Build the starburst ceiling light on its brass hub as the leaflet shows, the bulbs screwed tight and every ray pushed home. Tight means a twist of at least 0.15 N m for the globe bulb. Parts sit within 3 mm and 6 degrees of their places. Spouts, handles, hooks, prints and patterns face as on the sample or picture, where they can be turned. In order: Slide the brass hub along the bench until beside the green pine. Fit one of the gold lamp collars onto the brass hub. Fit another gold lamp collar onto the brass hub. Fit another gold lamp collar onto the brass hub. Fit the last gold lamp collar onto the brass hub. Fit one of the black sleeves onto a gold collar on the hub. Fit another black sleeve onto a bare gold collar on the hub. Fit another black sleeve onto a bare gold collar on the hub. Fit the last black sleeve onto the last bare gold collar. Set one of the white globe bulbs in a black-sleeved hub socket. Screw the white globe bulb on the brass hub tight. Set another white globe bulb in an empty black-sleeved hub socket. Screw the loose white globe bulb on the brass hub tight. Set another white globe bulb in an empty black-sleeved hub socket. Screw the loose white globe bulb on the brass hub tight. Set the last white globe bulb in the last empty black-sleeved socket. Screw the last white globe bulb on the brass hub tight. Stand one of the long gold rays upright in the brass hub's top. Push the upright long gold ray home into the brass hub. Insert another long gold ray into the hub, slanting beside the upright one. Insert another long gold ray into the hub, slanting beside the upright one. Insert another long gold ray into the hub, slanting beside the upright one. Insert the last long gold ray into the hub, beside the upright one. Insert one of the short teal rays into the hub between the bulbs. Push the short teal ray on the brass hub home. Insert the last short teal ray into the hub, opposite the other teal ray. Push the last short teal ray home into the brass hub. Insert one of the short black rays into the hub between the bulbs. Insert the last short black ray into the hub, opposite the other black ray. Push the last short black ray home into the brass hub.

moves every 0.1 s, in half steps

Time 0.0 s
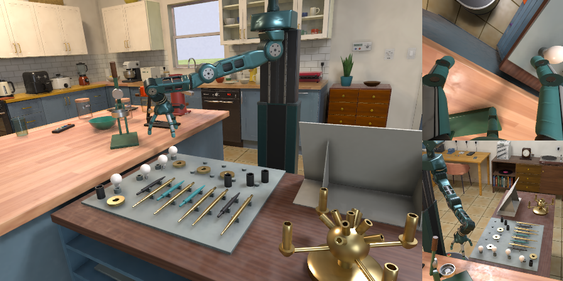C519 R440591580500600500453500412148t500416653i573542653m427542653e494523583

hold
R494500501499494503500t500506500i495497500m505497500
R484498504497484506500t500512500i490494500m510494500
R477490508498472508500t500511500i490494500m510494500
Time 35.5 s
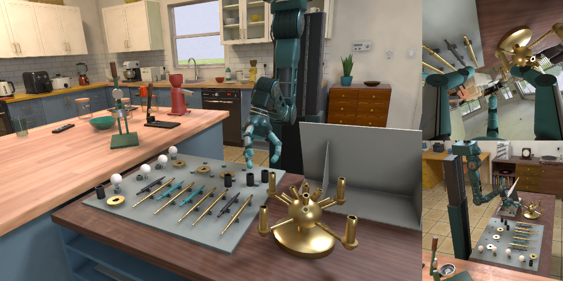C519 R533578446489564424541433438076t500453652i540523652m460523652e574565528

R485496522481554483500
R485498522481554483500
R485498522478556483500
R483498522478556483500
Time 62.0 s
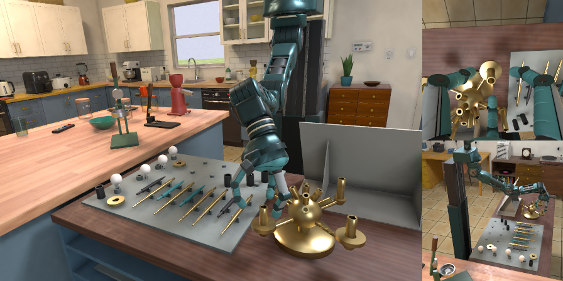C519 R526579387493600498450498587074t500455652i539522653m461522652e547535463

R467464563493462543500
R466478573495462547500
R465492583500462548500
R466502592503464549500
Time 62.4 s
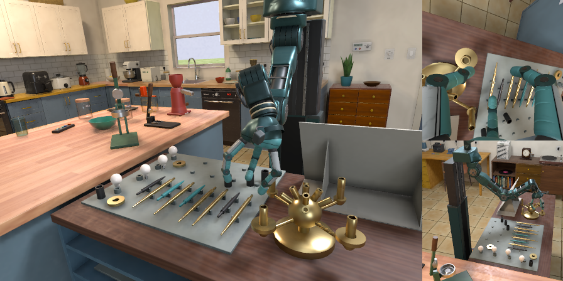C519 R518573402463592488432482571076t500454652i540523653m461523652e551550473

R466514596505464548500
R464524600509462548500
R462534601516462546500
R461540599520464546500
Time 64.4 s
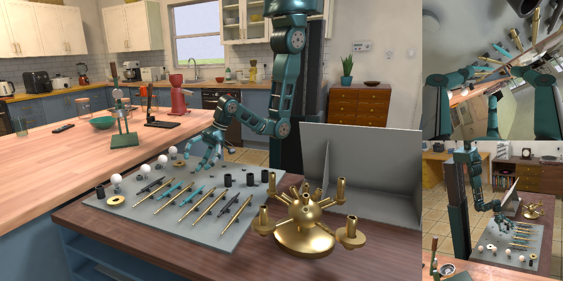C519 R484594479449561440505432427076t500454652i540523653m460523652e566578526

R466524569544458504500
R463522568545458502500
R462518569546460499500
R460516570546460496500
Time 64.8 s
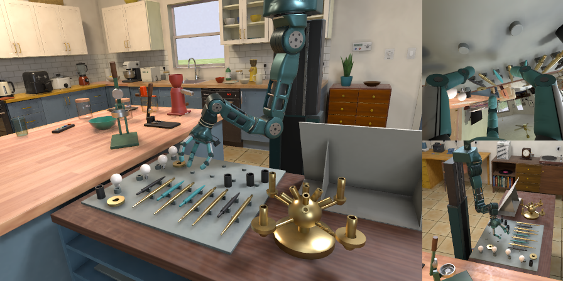C519 R477599494466579449530458414076t500454652i540523653m460523652e557576526

R460512570546462492500
R460508570547462489500
R460502570546462487500
R460498570546464487500
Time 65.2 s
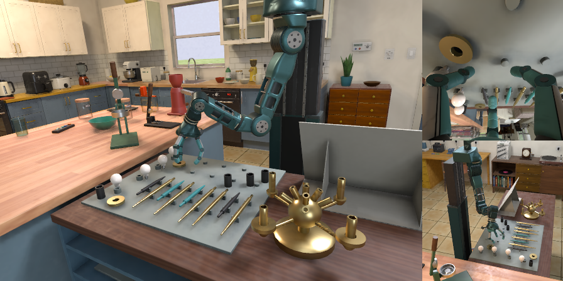C519 R468601509484594471552483417076t500454652i540523653m460523652e545572525

R462498569544468484500
R466502564539470484500
R476514546530478487500
R487524529519486493500
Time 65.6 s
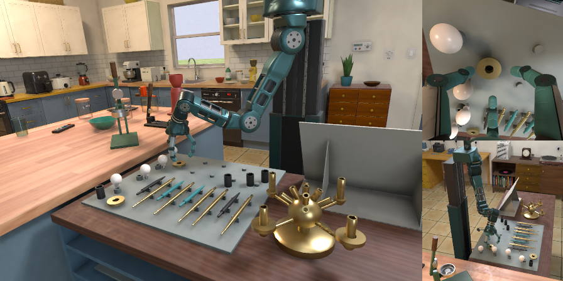C519 R462602522498600494567497426076t500454652i540523653m460523652e535568524

R494518513
hold
hold
R502500499500500500500
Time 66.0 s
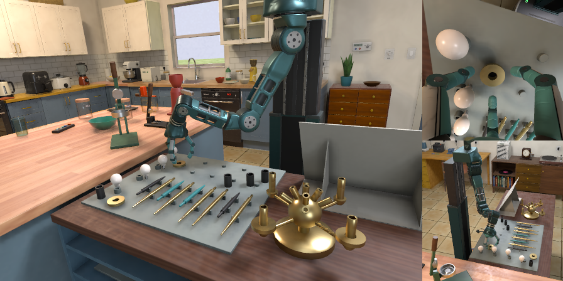C519 R461605525500600500570500429076t500454652i540523653m460523652e535568524

hold
R499506498
R499510498
R499516498
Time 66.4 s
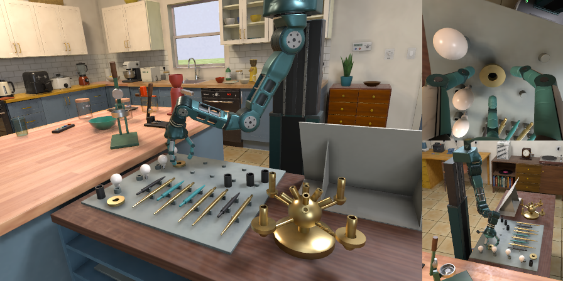C519 R461606524500600500570500429076t500454652i540523653m460523652e535568524

R502520499
R502522499
R500520500500502500500
R499516498
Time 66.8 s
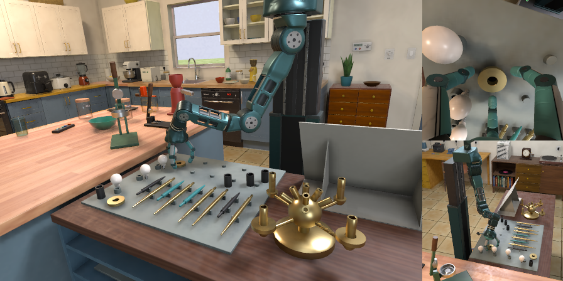C519 R461611524500600500570500428076t500454652i540523653m460523652e536568524

R500512500
hold
hold
hold
Rt500505500i495497500m504497500
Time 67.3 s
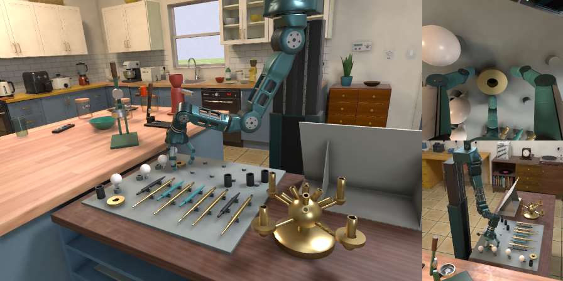C519 R461612524500600500570500428075t500454652i540523653m461523652e536568524

hold
Rt500505500m504497500
Rt500505500i495497500m504497500
Rt500505500i495497500m504497500
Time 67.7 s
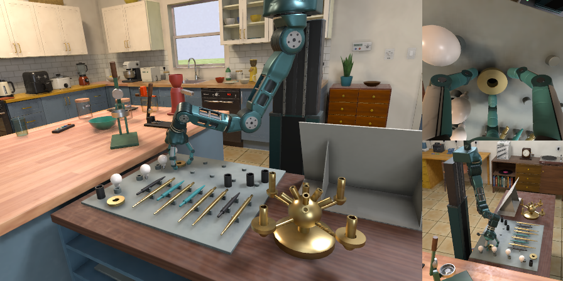C519 R461612524500600500570500428062t500461653i534519653m466520653e536568524

Rt500505500i495497500m505497500
Rt500505500i495497500m505497500
Rt500505500i495497500m504497500
R500500500500498500500t500504499i494497498m505497498
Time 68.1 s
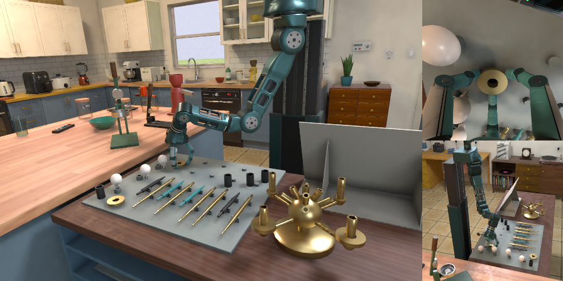C519 R461612524500600500570500428054t500465653i530518653m469518653e536568524

Rt500512496i484491494m516491494
Rt500520492i474485487m525485488
R500498500t500522491i472484486m527484487
R500486500
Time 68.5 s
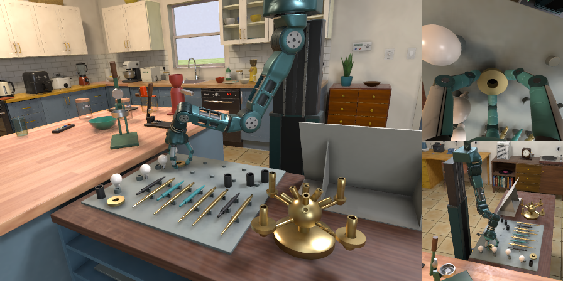C519 R461611524500600500570500429051t500466652i529517652m471517652e536569524

R500468500500502500500
R497446499t500521492
R491428501
R476414502502496499500
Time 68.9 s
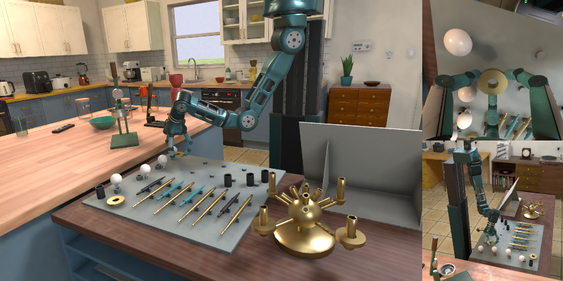C519 R459599524500600500570500428051t500466652i529517652m471517652e533567523

R459406505501494497500
R446404504501492497500
R441408502499492498500
R438408501500492500500
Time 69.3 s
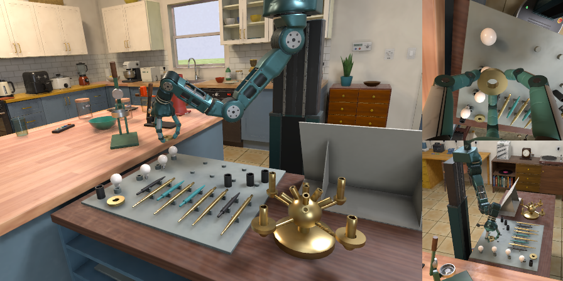C519 R448579525501600500574499432051t500466652i529517652m471517652e519556522

R441408502500492500500
R444406503500492500500
R444406503500492500500
R444404503499492503500
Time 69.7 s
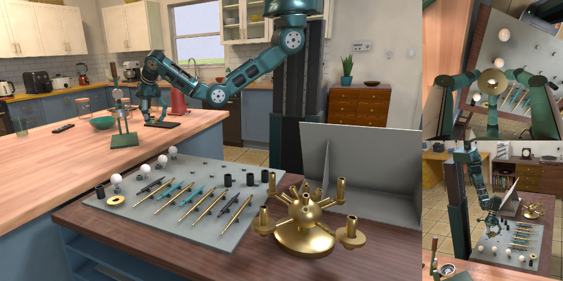C519 R436559526502600500578499437051t500466652i529517652m471517652e505540522

R446406504499492503500
R454410504499492503500
R460416503501492502500
R469434502501494502500
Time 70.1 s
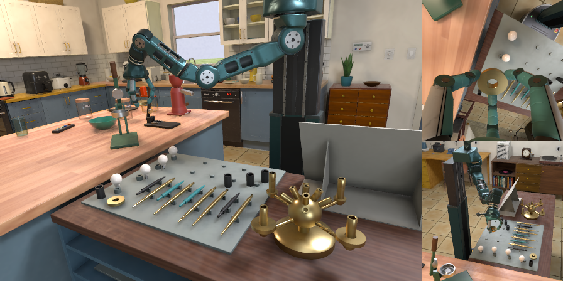C519 R426541526501600500581500442051t500466652i529517652m471517652e496521522

R478452501499496503500
R488476500
R496492500500498500500
hold
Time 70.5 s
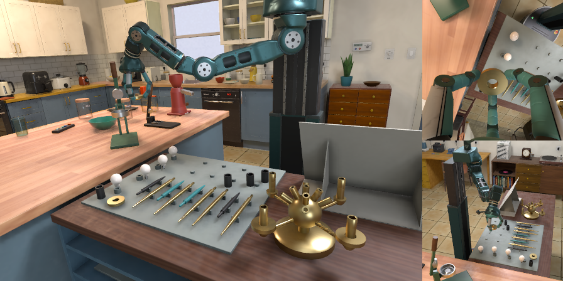C519 R424537527500600500582500443051t500466652i529517652m471517652e494514523

hold
B500500501
B496500510
B489500527
R503498498 B482499546
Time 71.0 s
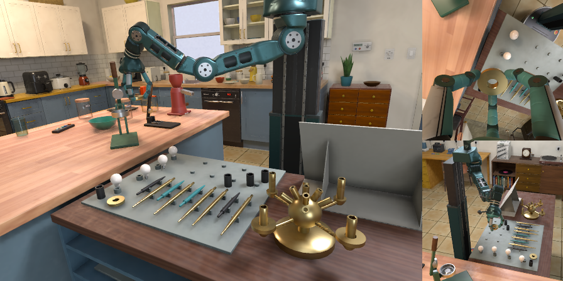C519 R425537523500600500584500446051t500466652i529517652m471517652e495514521

B477499559
R506496499 B475499563
B476499559
B481499549
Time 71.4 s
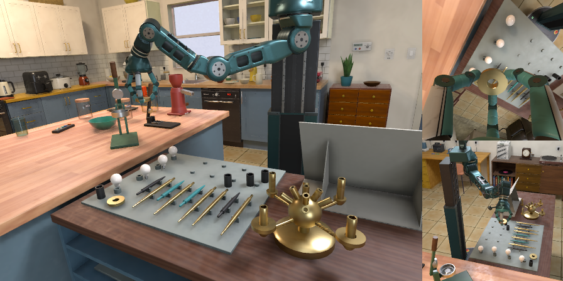C519 R437536504500600500592500461051t500466652i529517652m471517652e506514515

R496502499 B488499532
R496502499 B495500513
R496502501 B499500504
B500500505
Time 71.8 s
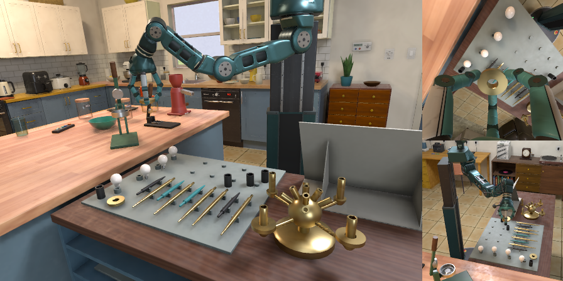C519 R441537499500600500594500467051t500466652i529517652m471517652e510515513

R500500500 B499500512
B498500518
B498500524
R501498498 B498500529
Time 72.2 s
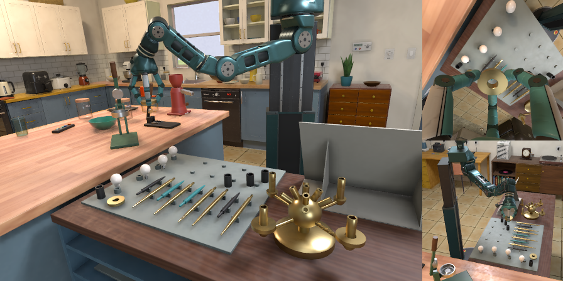C519 R445537492500600500596500471051t500466652i529517652m471517652e512514510

B497500534
B497500538
R502500500 B496500543
B496500548
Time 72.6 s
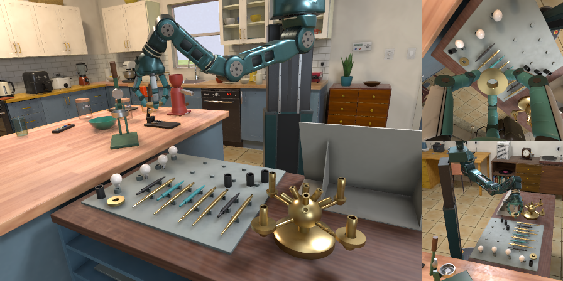C519 R453537477500600500598500482051t500466652i529517652m471517652e519514503

B496500553
B496500556
B495499560
B494499564
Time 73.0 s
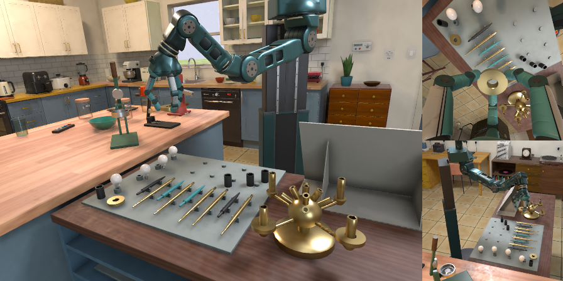C519 R470537458500600500600500498051t500466652i529517652m471517652e530514493

R502500500 B494499568
B494499570
R502498500 B494499573
B494499577
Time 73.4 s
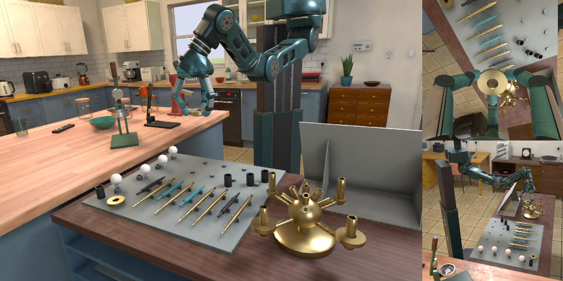C519 R495537438500600500598500519051t500466652i529517652m471517652e546515485

B493499580
B493499582
B493499583
B493499584
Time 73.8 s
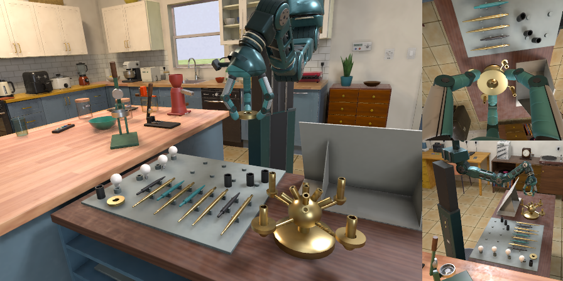C519 R528537421500600500591500542051t500466652i529517652m471517652e567514479

B493499586
B493499588
B493499589
B493499589
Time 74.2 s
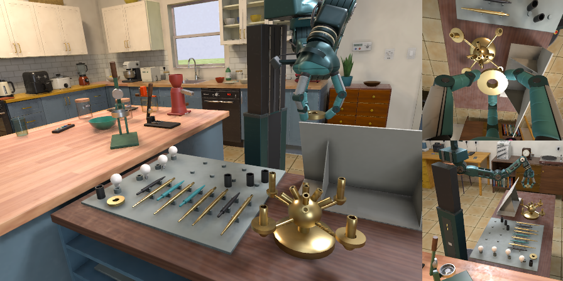C519 R567537412500600500577500564051t500466652i529517652m471517652e589514479

R501500501 B493499588
B493499588
Ri473485487 B493499588
B493499588
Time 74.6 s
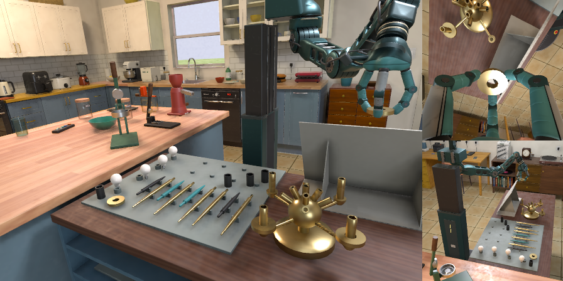C519 R607537414500600500558500581051t500466652i529517652m471517652e612515484

B493499586
B493499585
B493499583
B493499582
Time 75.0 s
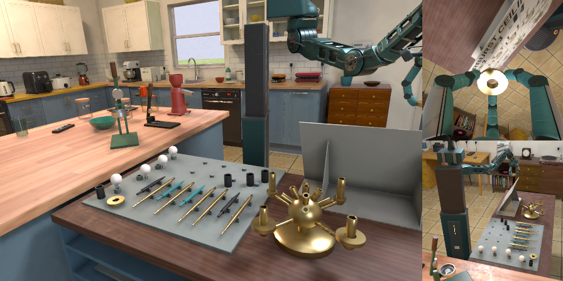C519 R640537424500600500539500592051t500466652i529517652m471517652e631515495

B494499579
B494499576
B494499574
B494499571
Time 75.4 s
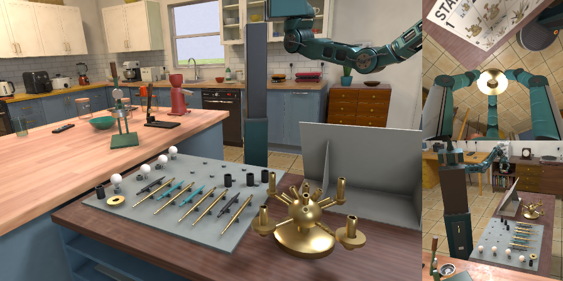C519 R674537444500600500514500599051t500466652i529517652m471517652e646515508

R498498500 B495499567
B496499563
B496499559
B496499556
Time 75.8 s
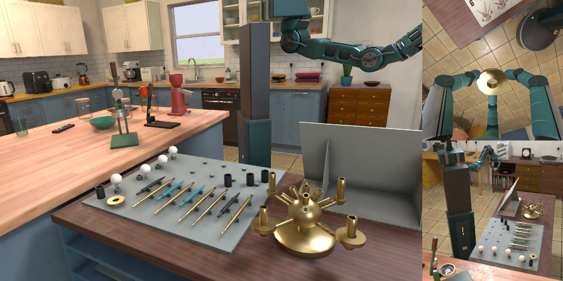C519 R696537464500600500495500600051t500466652i529517652m471517652e656515522

B496499552
R498500500 B496499547
B496499543
R499500498 B497499538
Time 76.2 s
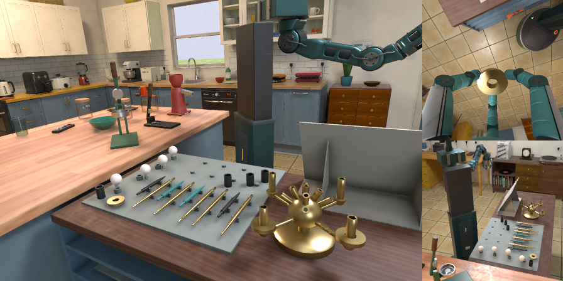C519 R709537482500600500480500598051t500466652i529517652m471517652e661515533

B498499533
Ri473486487m527485488 B498499528
R500500500i473486487m527485488 B499499524
Ri473486487m527485488 B499499518
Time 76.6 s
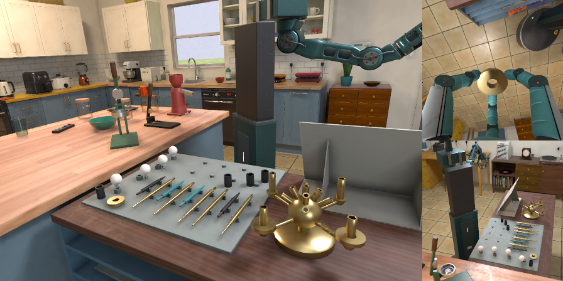C519 R716537493500600500472500596051t500466652i529517652m471517652e664514540

R496498499i473486487m527485488 B499499513
Ri473486487m527485488 B499499508
R499500497i473486487m527485488 B500499502
Ri473486487m527486488 B500499494
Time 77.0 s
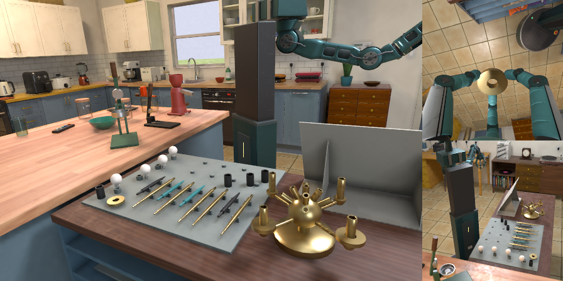C519 R717537496500600500470500595051t500466652i529517652m471517652e664515542

Ri473486487m527486488 B500499484
Ri473486487m527486488 B500499472
Ri473486487m527486488 B501499461
R497498497i473486487m527486488 B500499452
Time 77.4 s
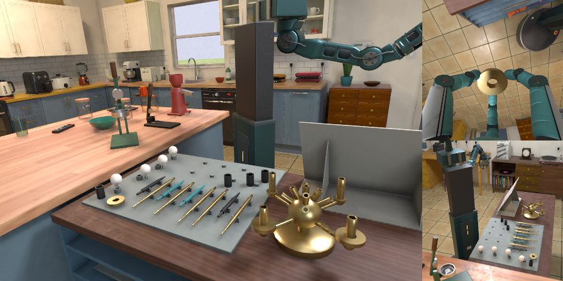C519 R711537486500600500477500597051t500466652i529517652m471517652e662514536

Ri473486487m527486488 B500499444
Ri473486487m527486488 B500499437
R498500500i473486487m527486488 B500499430
R498500500i473486487m527486488 B499499425
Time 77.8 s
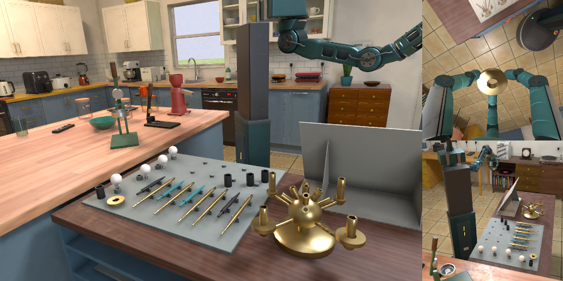C519 R693537463500600500494500600051t500466652i529517652m471517652e653514521

Ri473486487m527486488 B499499421
Ri473486487m527486488 B499499418
R498500500500502500500i473486488m527486488 B499499418
Ri473486488m527486488 B499499418
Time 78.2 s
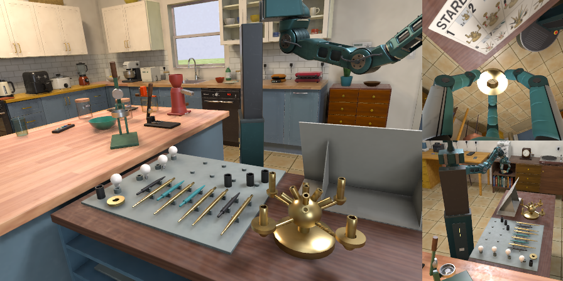C519 R666537441500600500515500599051t500466652i529517652m471517652e637514504

Ri473486487m527486488 B499499420
Ri473486487m527486488 B499499422
Ri473486487m527486488 B498499427
Ri473486488m527486488 B498498434
